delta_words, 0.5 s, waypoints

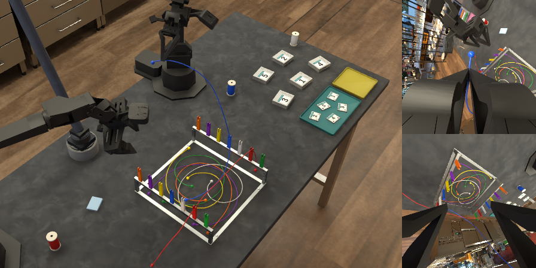R -152 959 874, 46 86 23, 3 -28 96, 66. L -73 768 991, -21 68 -71, -2 72 69, 0. Camera 1231, 2 73 68, 100 -3 0

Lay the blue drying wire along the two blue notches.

R right 56 up 16 away 99 tipaway 11 ccw 1 tipright 13 L left 91 up 48 away 49 tipnear 11 cw 25 tipright 20 close 1
